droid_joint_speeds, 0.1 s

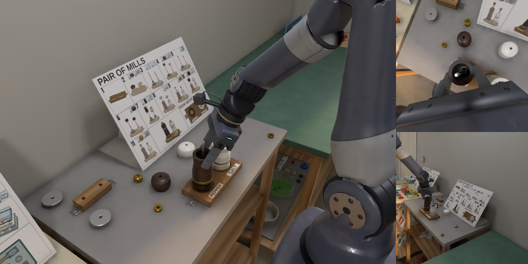R joints 21 21 115 39 37 88, 426 -50 122, 33 28 -90, 64 -77 0, 52. Torso joints 532. Base. Camera 95 489 648, 45 -68 -58, -83 -55 1

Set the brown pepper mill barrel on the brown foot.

[-0.02, 0.03, 0.05, 0.07, -0.07, -0.07, 0.61, 0.000, 0.000, 0.000, 0.00]
